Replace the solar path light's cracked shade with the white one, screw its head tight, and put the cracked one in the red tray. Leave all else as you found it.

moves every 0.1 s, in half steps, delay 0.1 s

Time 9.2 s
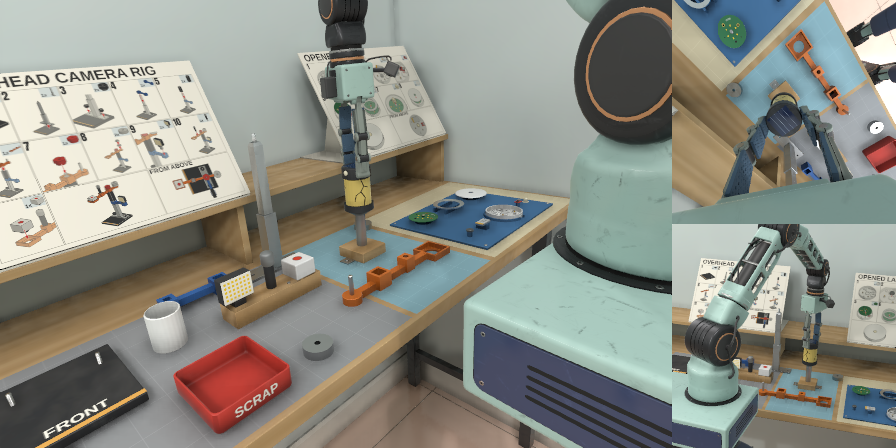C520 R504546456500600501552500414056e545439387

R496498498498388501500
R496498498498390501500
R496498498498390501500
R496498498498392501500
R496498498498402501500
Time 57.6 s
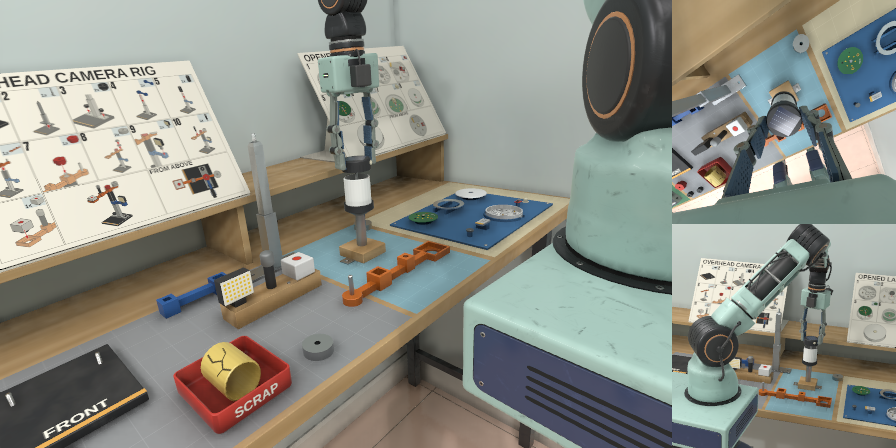C520 R504542456500600499587500549055e563446397

hold
R500504500
hold
hold
R500506500
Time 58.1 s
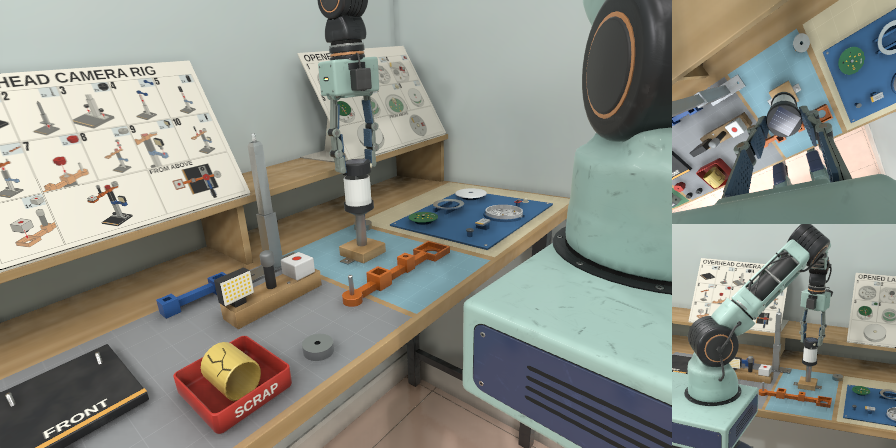C520 R504544456500600499587500549055e563447397

R500512500500506500500
R500512500500534500500
R501504502502566499500
R501504502501592497500
R500504500501606497500
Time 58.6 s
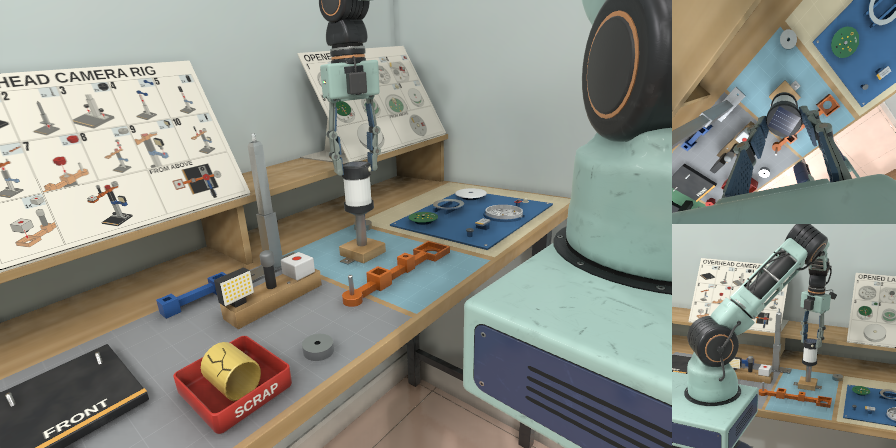C520 R504545456499600500599501517055e561446396

R500504500501610497500
R500504500501612497500
R500504500498612497500
R498504501498614497500e474494492
R498504501498612497500
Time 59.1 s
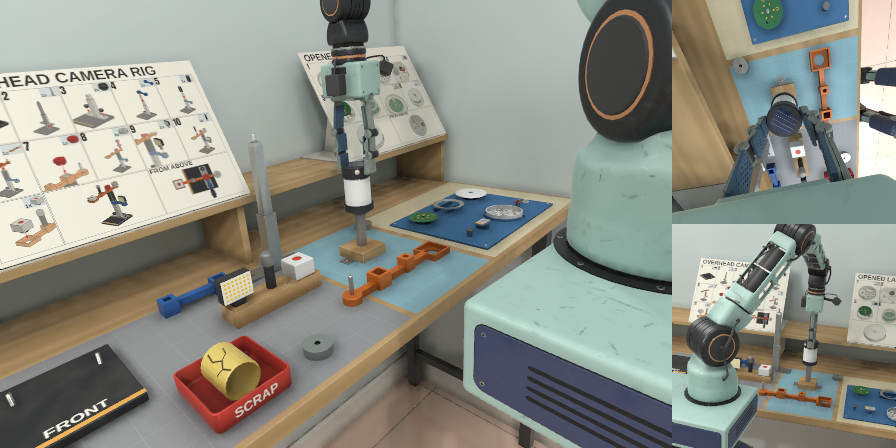C520 R504545456499600501557501418055e553441391

R498504501499612498500
R498504501499612498500
R498504501497612499500
R499504503497610499500
R498504504497612499500
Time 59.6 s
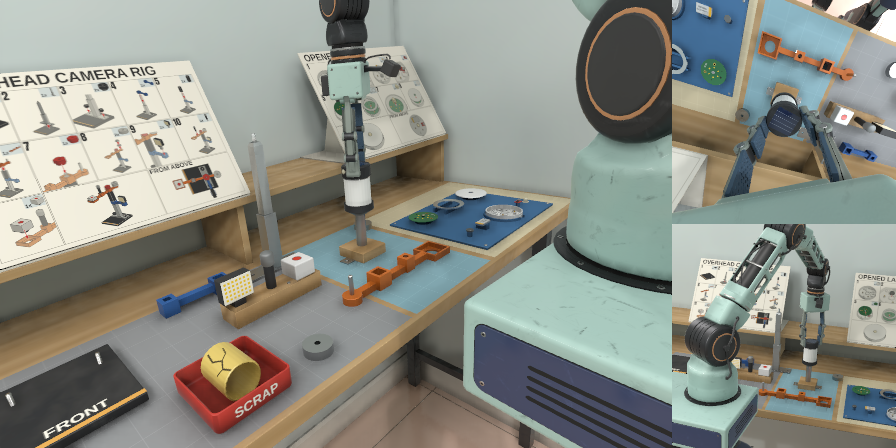C520 R504545456500600501467501406055e547439388

R498504504497612499500
R498504504498612501500
R499504503500612500500
R499504503500612500500
R499504503500612500500
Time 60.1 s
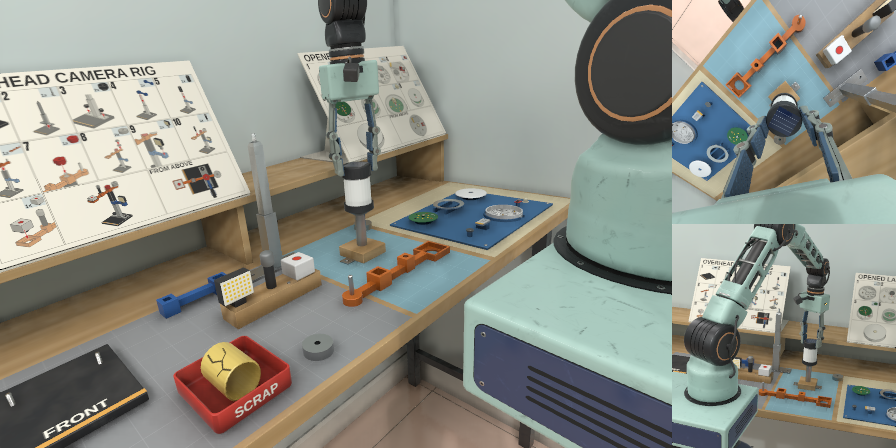C520 R504545456500600500402500481055e540438385

R499504503500612500500
R500504504502612499500
R500504504502612499500e480504493
R500504504502612499500
R499504503500612500500
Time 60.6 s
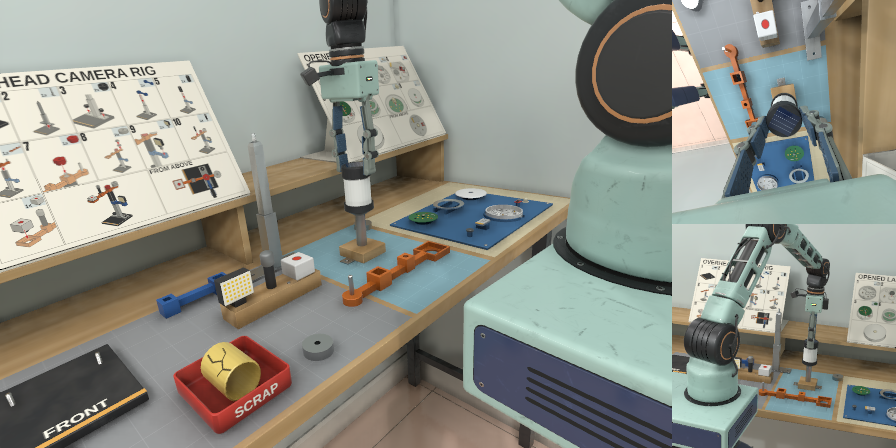C520 R504545456500600500442500582055e532438382

R501504502499612498500
R501504502501612497500
R501504502499612498500
R501504502499612498500
R501504502499612498500
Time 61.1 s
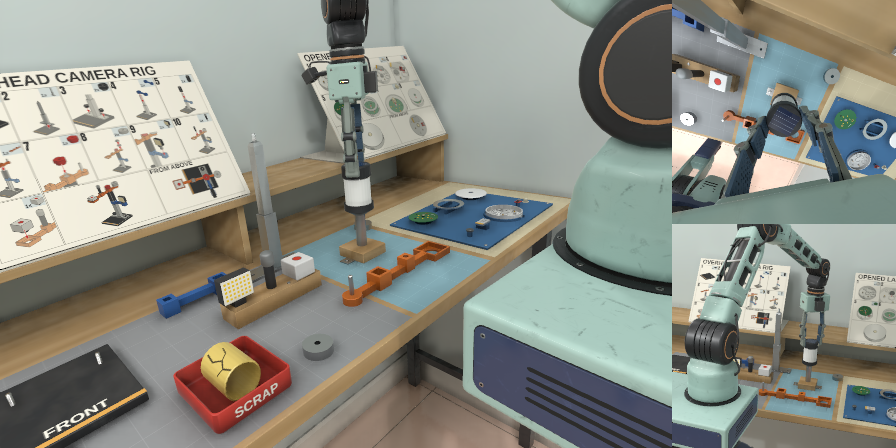C520 R504545456500600500541500591055e525439379

R501504502499612498500
R500504500499600498500
R500504500499584498500
R500504500499550498500
hold
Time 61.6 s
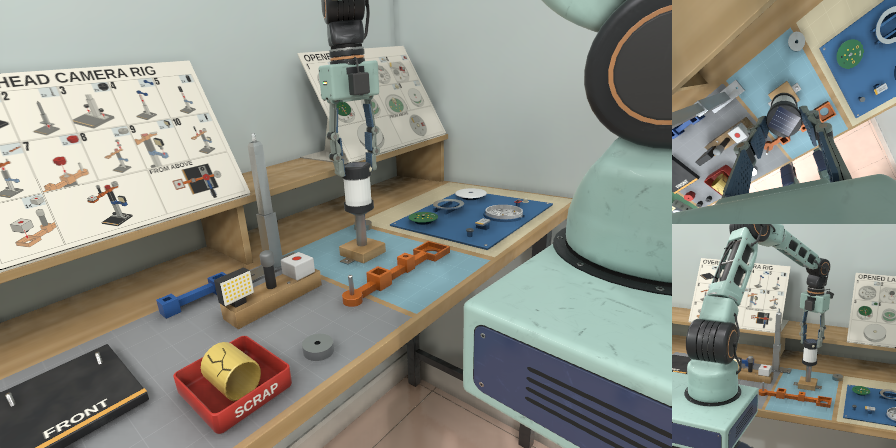C520 R504545456500600500594500534055e519441377

R500504500500504500500
hold
hold
R500504500500500500512
hold
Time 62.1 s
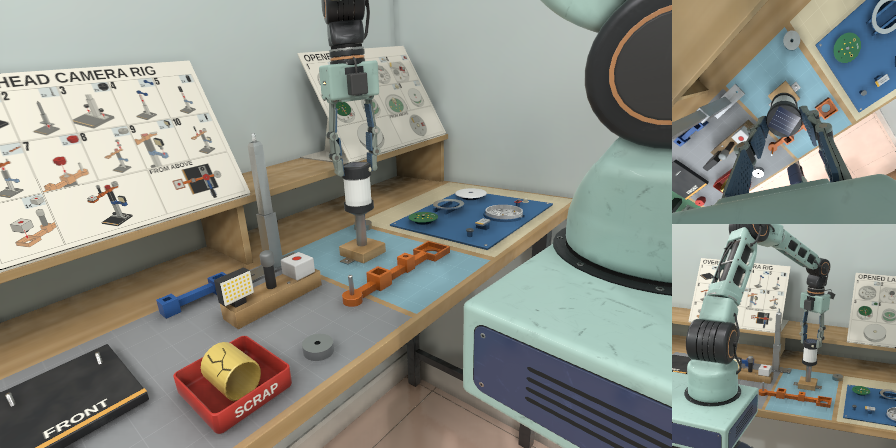C520 R504545456500600500595500533056e519441376

hold
hold
R499500498500494500500
R500500500500466500500
R500500500500434500500
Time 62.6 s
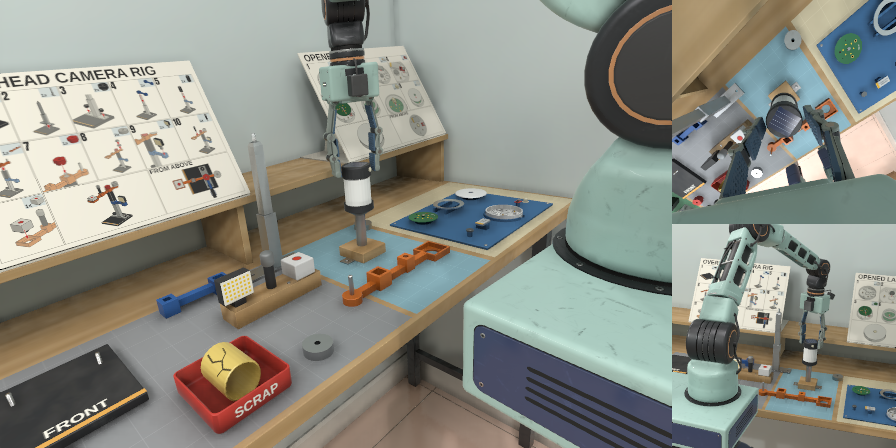C520 R504546456500600500590500543068e519441377

R500498500500408500500
R500498500500394500500
R500500500500392500500
R500500500500392500500
R500500500498390501500
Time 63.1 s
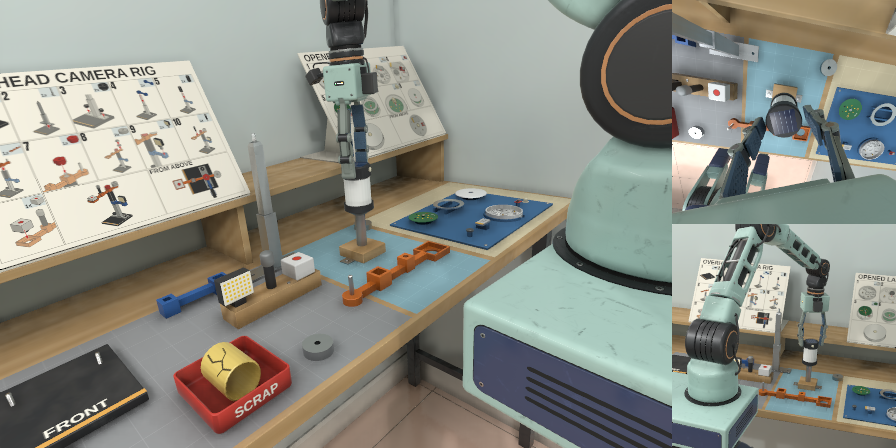C520 R504545456500600500517500598068e526439379

R500500500498388501500
R501500502501390502500e533494513
R500500500501388502500
R502500499500388500500
R500500500500392500500
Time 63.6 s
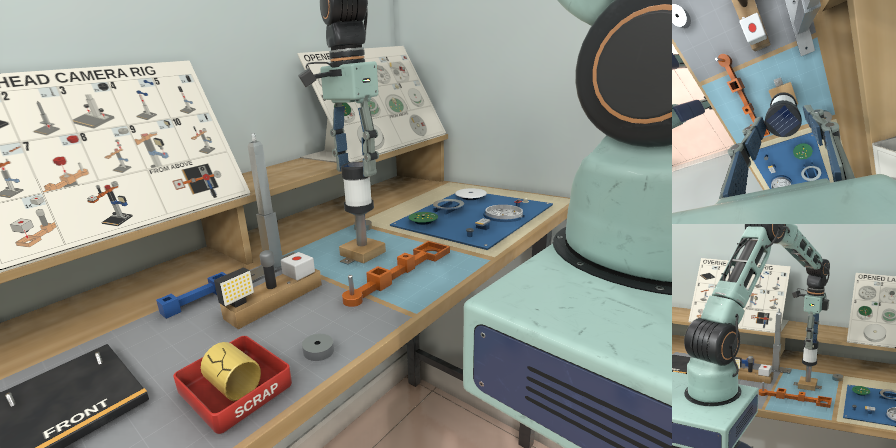C520 R504545456500600500430500572068e532438382

R500500500498390501500
R500498500498390501500
R500500500500390500500
R500500500500390500500
R500500500500390500500
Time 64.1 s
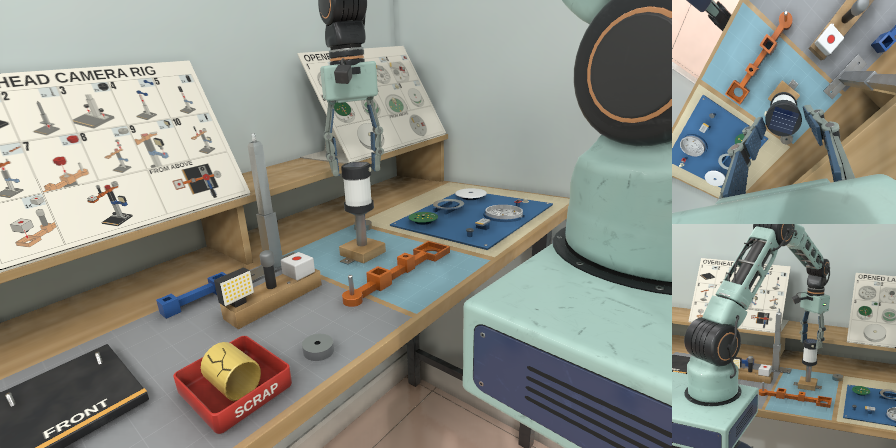C520 R504545456500600500403500476068e539438385

R500500500499390503500
R501500497499390503500
R502500499500390500500
R500500500500390500500e530508515
R498500501500390500500
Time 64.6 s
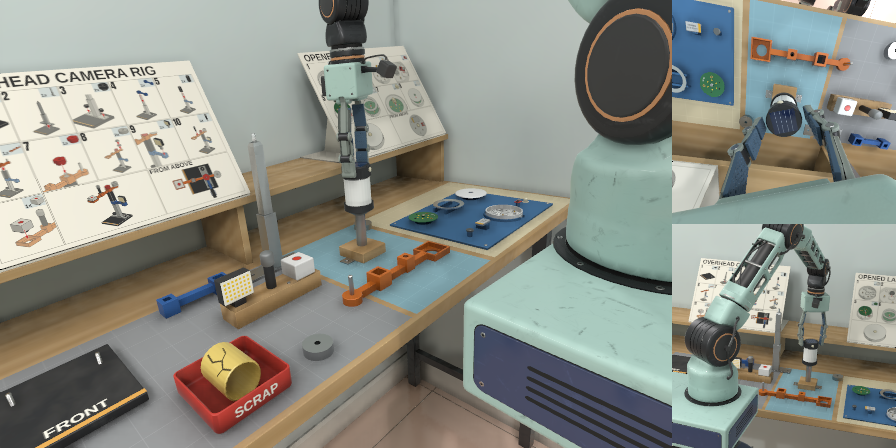C520 R504545456500600500481500402068e547440389

R501500502501390502500
R500500500501390502500
R500500500500390500500
R500500500500388500500
R500500500500390500500
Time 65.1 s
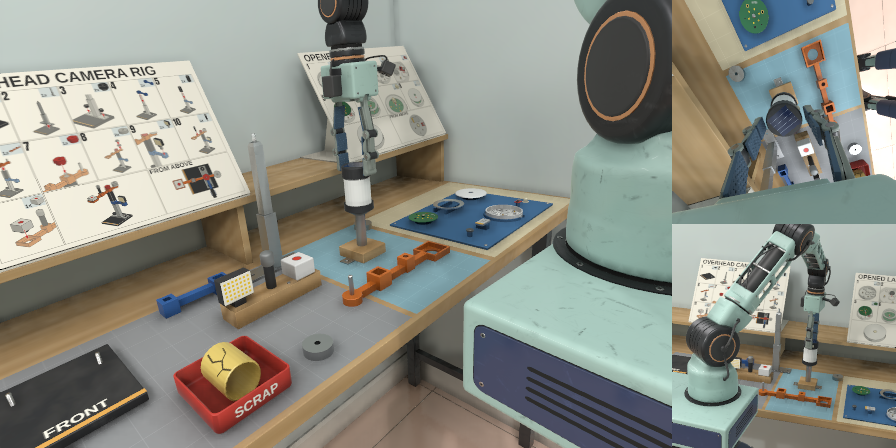C520 R504545456500600500569500427068e553441392

R502500499500390500500
R500500500501390502500
R500500500501392502500
R500500500500402500500
R500498500500420500500e523518516
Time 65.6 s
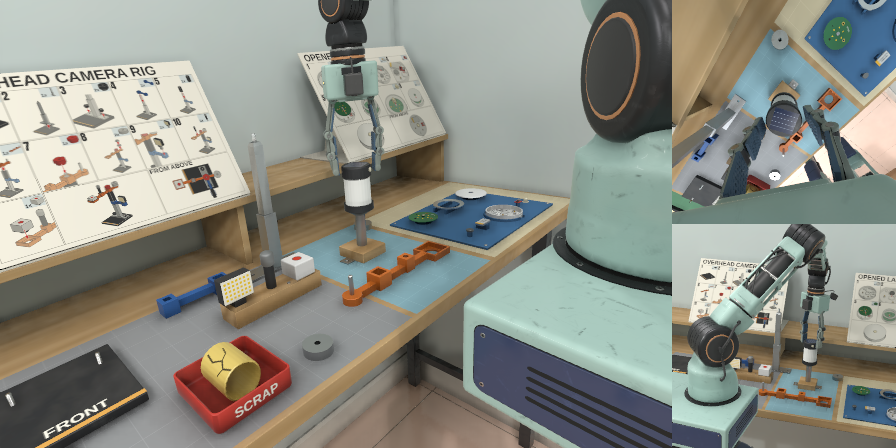C520 R504545456500600500596500529068e561445396

R500500500500454500500
R500500500500484500500
hold
R500500500
hold
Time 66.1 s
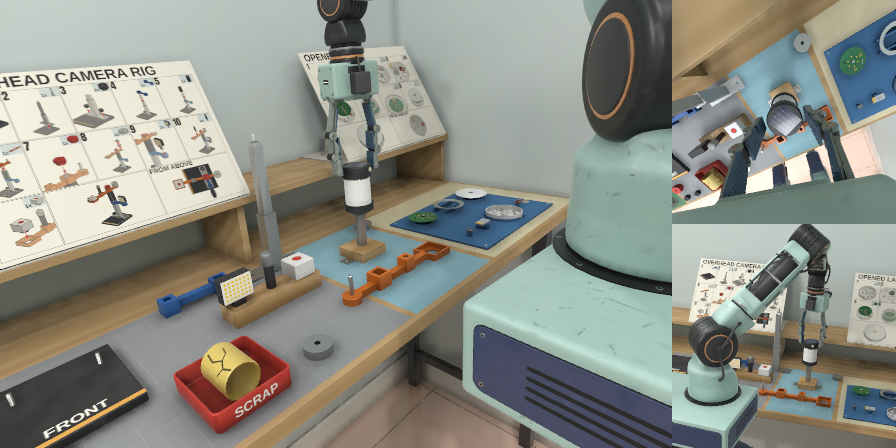C520 R504545456500600500587500549068e563447397

hold
R500500500500500500482
hold
hold
hold
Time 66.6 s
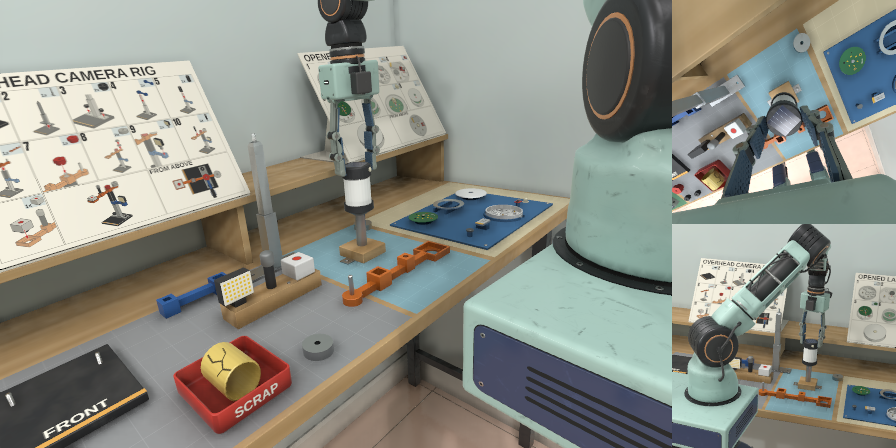C520 R504545456500600500587500549057e563447397

hold
R500500500500500500492
R500500500500518500500
R500502500500552500500
R500502500500580500500
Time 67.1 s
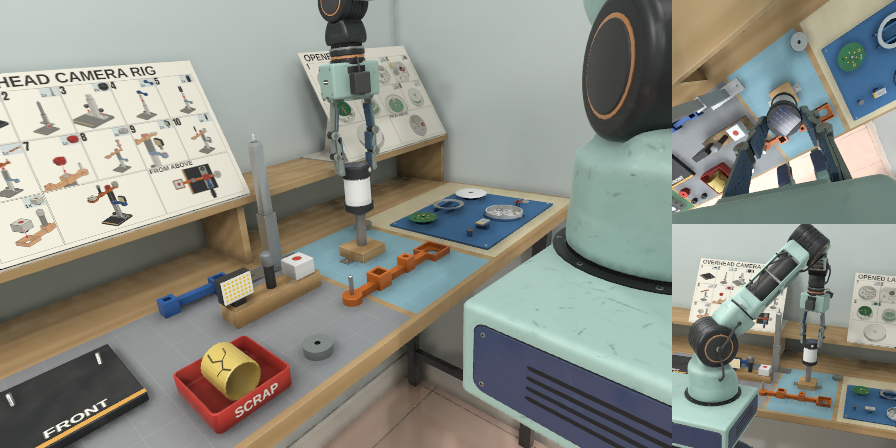C520 R504545456500600500592500539056e563447397

R500502500500598500500
R500502500499608498500
R500502500499610498500
R500502500500610500500
R500502500500610500500
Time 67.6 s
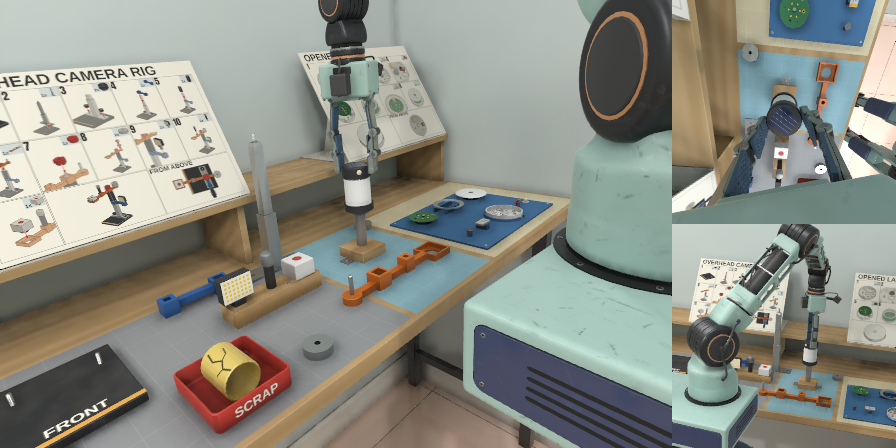C520 R504545456500600500585500447056e556443393

R500502500499610498500
R499502498499610498500
R499502498499610498500
R500502500499610498500
R500502500499610498500
